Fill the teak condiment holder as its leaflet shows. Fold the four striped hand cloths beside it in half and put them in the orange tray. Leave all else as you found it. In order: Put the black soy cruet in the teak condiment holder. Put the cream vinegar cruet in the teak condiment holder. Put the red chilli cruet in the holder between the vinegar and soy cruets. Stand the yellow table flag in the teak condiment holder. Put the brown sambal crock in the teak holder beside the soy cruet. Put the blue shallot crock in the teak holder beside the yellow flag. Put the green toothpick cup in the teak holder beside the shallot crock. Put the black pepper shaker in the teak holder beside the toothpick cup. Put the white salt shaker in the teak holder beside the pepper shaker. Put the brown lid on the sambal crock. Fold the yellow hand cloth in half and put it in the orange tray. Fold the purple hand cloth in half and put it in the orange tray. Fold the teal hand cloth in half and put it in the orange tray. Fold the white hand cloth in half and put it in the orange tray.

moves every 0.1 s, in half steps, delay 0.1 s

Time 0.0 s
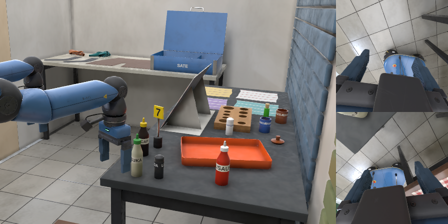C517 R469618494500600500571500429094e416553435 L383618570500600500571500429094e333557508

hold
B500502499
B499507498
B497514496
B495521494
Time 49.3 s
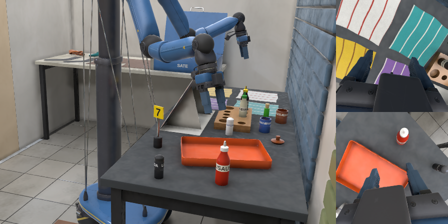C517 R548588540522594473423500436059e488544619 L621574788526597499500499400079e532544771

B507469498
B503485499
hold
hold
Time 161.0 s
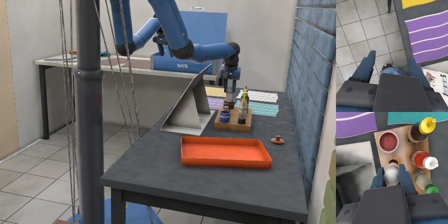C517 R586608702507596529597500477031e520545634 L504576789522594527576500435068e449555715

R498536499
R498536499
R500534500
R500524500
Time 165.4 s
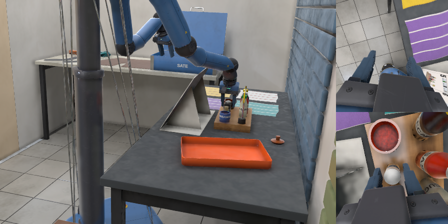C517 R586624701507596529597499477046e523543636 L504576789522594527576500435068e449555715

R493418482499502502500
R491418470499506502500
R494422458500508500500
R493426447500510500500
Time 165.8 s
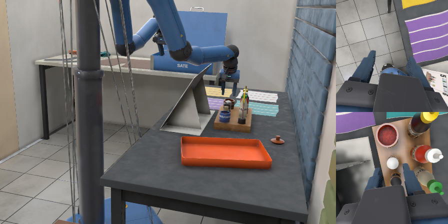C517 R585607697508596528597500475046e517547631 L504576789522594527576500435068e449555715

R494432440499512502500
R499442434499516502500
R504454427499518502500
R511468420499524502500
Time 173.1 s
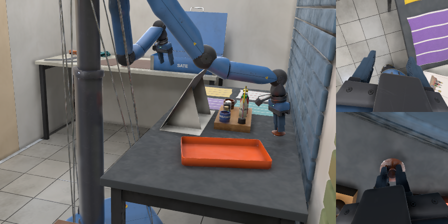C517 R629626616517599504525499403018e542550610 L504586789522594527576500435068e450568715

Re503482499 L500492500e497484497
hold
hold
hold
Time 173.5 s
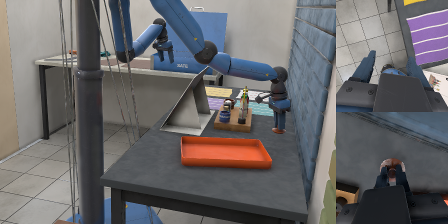C517 R629624616517599504525499403018e543545610 L504584789522594527576500435068e449564715

R497478507500498500500
R494456515500494500500
R490438522500492500500
R492426529502490501500
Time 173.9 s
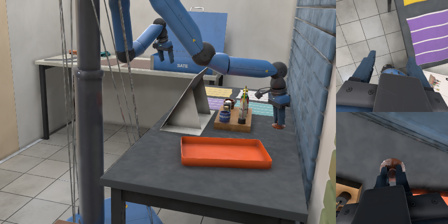C517 R628618618517599504528499404018e540547610 L504584789522594527576500435068e449564715

R491422531502488501500
R490422533500488500500
R487432540500486500500
R486444551500486500500
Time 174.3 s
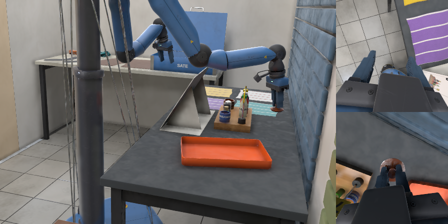C517 R626601626517598506536500407018e538549612 L504584789522594527576500435068e449564715

R483458564500484500500
R480466574500482500500
R481472579500480500500
R480474581500480500500
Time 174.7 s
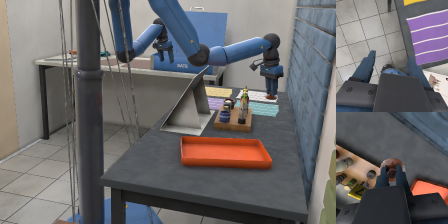C517 R622592640516598508548499412018e536549617 L504584789522594527576500435068e449564715

R480474581500482500500
R478474580502482501500
R476480579502480501500
R472486577500480500500
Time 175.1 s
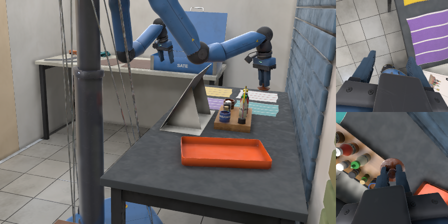C517 R617586658514598510561500420018e536548624 L504584789522594527576500435068e449564715

R468492578500480500500
R465496579500480500500
R463500578500480500500
R462500577500478500500
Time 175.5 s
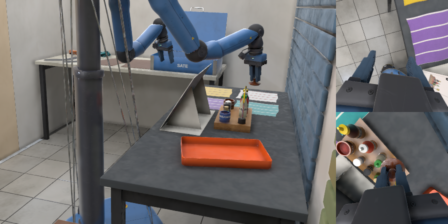C517 R610585676513598512572499431018e535547631 L504584789522594527576500435068e449564715

R462500577502478501500
R462500577502478501500
R462502577500478500500
R462504577500480500500
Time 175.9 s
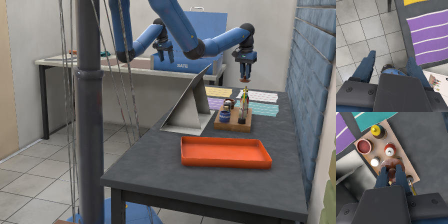C517 R602585693510598514583500444018e533545639 L504584789522594527576500435068e449564715

R464512576500480500500
R466522572500480500500
R469532570503482499500
R475542561503482499500
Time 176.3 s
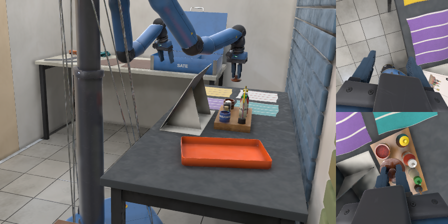C517 R594589710508599515591499458018e531542647 L504584789522594527576500435068e449564715

R483558543500488500500
R491566525500494500500
R496554509
R499534502
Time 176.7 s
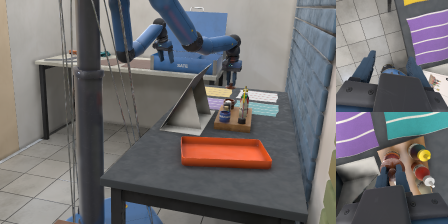C517 R590603719507599516594499465018e531538652 L504584790522594527576500435068e449564715

R501516498
hold
hold
hold
R498506499
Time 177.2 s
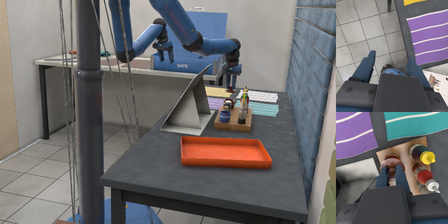C517 R591606719507598516594499465018e531538652 L504584789522594527576500435068e449564715

R498514499
R497522501
R497528501
R498530499
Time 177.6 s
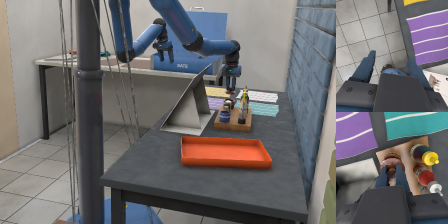C517 R590609719507598516594499465018e531538653 L504584789522594527576500435068e449564715

R500528500
R500520500
R500510500
R498504499
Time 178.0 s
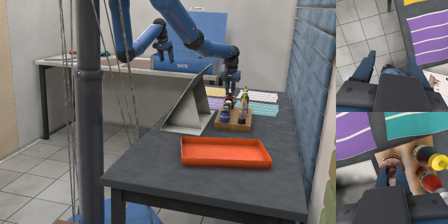C517 R590615719507598516594499465018e532536654 L504584789522594527576500435068e449564715

hold
hold
hold
R502500501
R502502501497500501500
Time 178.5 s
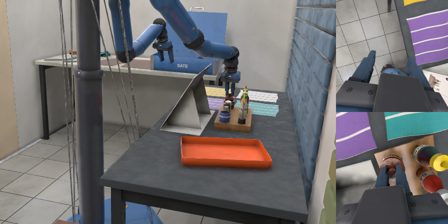C517 R590616719507598516594499465018e532536654 L504584789522594527576500435068e449564715

R502504501
R500506500
R500506500
R501506498
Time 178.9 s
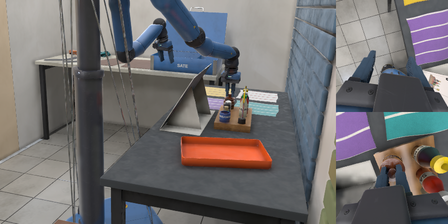C517 R590617719506599515594499465018e534534655 L504584789522594527576500435068e449564715

R499508497
R500508500
R500508500
R500506500
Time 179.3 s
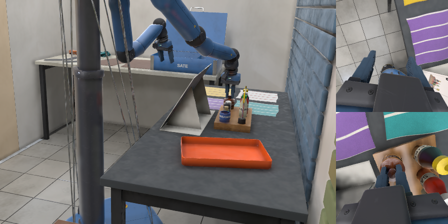C517 R590619719506599515594499465018e534533656 L504584789522594527576500435068e449564715

R500508500
R500500500
hold
R500500500
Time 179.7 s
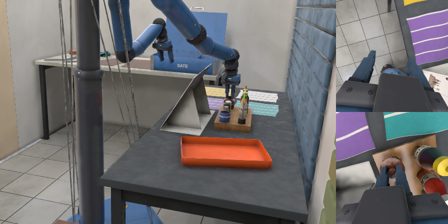C517 R590619719506599515594499465018e535532657 L503584789522594527576500435068e449564715

hold
hold
hold
R500500500500500500520
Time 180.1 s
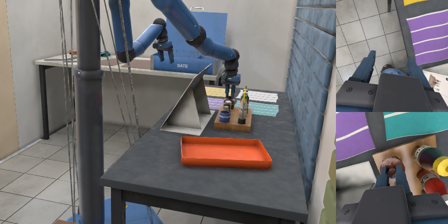C517 R590619719506599515594499465018e534533656 L504584789522594527576500435068e449564715

hold
hold
hold
R500498500
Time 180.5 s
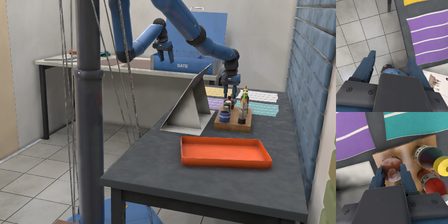C517 R590619719506599515594499465039e535532656 L504584789522594527576500435068e449564715

hold
hold
hold
R500494500 L504500500499508502500
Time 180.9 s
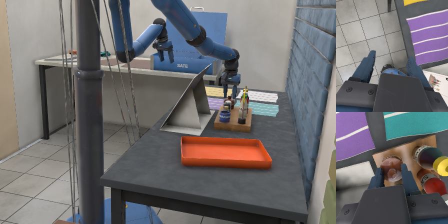C517 R590619719506599515594499465038e535532656 L504584789522594527576500435068e449564715

R498488499 L508500501501516503500
R498482499 L511498500502524505500
R499478497 L513498501501530507500
R499476497 L514498502501532507500
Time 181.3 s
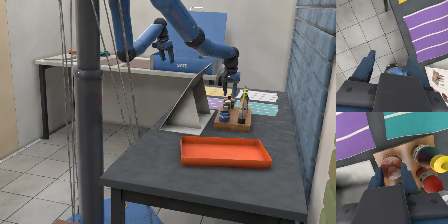C517 R590616719507599515594499465038e533534655 L506584790523594524566503425068e450564716

R501476498 L514500502499532506500
R499478497 L514500502499532506500
R499478497 L514498502501532507497
R499476497 L513500499501532507500
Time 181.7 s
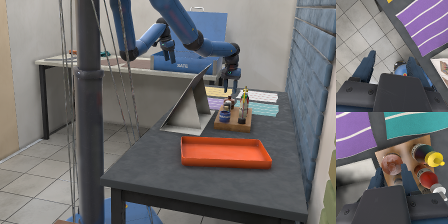C517 R590611718507599515594499465038e532537653 L509584790523596518545506411068e453563720

R499476497 L513498501502532505500
R500478496 L513498501502532505500
R498478495 L514498502501532507496
R498478495 L514500502499532506500
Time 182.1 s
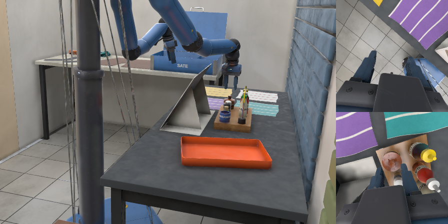C517 R590606717507599515594499465038e531539652 L512584790523596514521509403064e456562724

R499480493500498500503 L514500502499532506500
R500480491 L513500501501532507500
R498480490500498500504 L513498499501532507500
R498480490 L513498501501532507500
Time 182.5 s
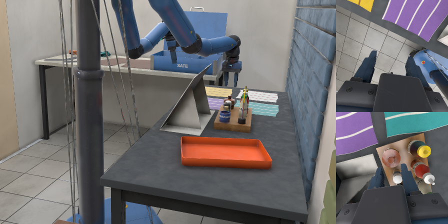C517 R590601716507599515594499466042e530540650 L515584791520598509495510401064e459560727

R498480490502498501500 L513498501501532507497
R499480488 L514500502502532505500
R499480487499498502504 L514500502502532505500
R499480487499496502500 L513498501501532507500
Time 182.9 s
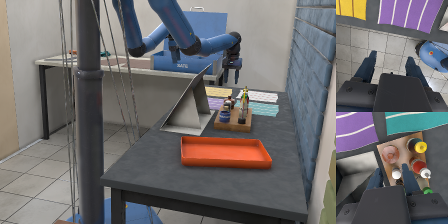C517 R589597713506599516594500467047e529542648 L518584791517598505470510405063e463559731

R499480487 L513498501501532507500
R498482486500498500500 L513500501499532506500
R498482486500498500503 L512498503499532506500
R498482486500498500500 L512498503501532507500
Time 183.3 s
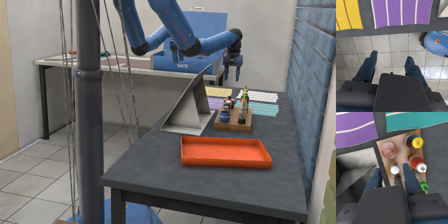C517 R589592710505599516595500469050e529544647 L521584792512599501447508416061e466557734

R498482486500498500500 L514498504501532507497
R498480486500496500500 L513500501501532507500
R499480487500496500504 L514500502502532505496
R498480486 L514500504502532505500
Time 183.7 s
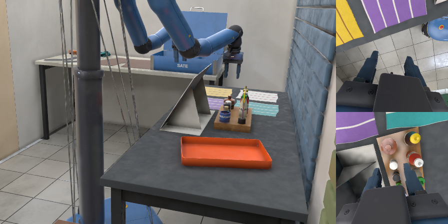C517 R589588707505599516596500471054e528545645 L524584792507600500427505432057e470555736

R498482486500498500500 L513500506502532505500
R498482486 L514500504502532505500
R498482486500498500503 L512500503502528505500
R498486490 L507500503500516504500
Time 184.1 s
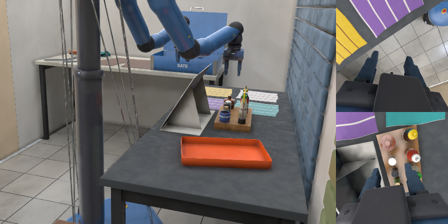C517 R588584704505598517596500473057e528546643 L527584793503600500412502452057e474553738

R500490496 L502500501499506502500
hold
hold
hold
R498494499 L500494500
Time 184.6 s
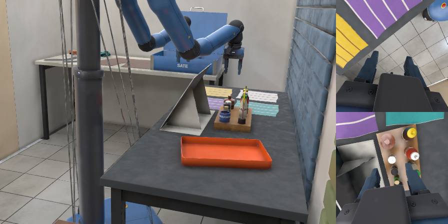C517 R588583703505599517596500473056e528546643 L528584794501600500410501456057e475552739

R500482500e500482500 L500482500e499484497
R500468500e501466498 L500468500e499468497
R500464500e501462498 L498464499e499464497
R499476497e499474497 L499474497e499474497
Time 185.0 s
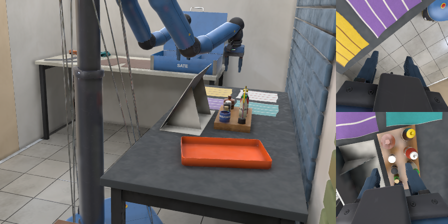C517 R588578703505599517596500473056e528542643 L528580794501600500410501456057e475548739

R499488497
hold
L500500500
hold
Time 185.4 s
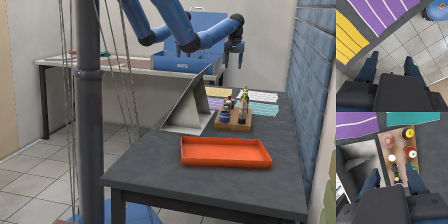C517 R588575703505599517596500473056e528539643 L528577793501600500410501456057e475545739

hold
R493484497502498495497 L509494484504504495496
R485468494504498491494 L522488466507508490493
R478458490506500487500 L531482446508512486500
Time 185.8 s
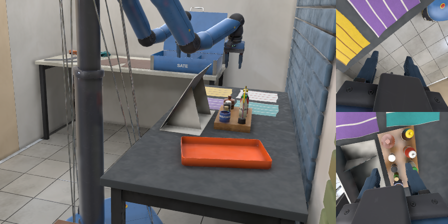C517 R588574703506598517596499474056e527540642 L529577792503600501410503457057e475545738

R473454488507500484500 L536478433509514484500
R472464485500492485500 L539478427506512485500
R471480483490484487500 L537480427503510488500
R471490483488480488500 L536482428500508489500
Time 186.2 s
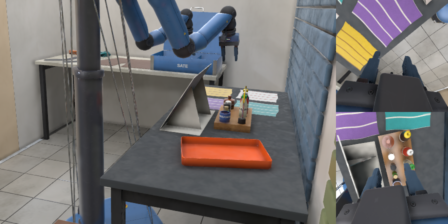C517 R582565700516596521596489476050e521544639 L537572778514599507407515466050e473549729

R470494484488480488500 L536482428501508487500
R470496484486482487500 L534482428503508488500
R469496482486482487500 L535480426502508490500
R469494480488480488500 L534480423502510490500
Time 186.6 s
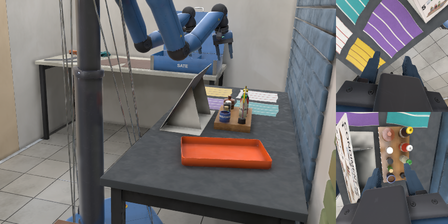C517 R576563697523596514597478492050e515547638 L545568762523597507407524473050e472551722

R469494480488480488500 L535482426502510490500
R469496482488482488500 L535482426502508490500
R472496485488482488500 L533482429500508489500
R479496488491486491500 L525486448501506492500
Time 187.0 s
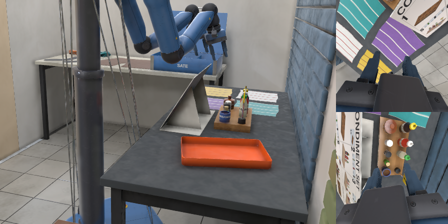C517 R569562692531595509594468509050e509550635 L553564745531595508407532480050e472552717

R485498494493492495500 L516490468501504494500
R493500497 L506496485
L502500496
R500498500500500500500
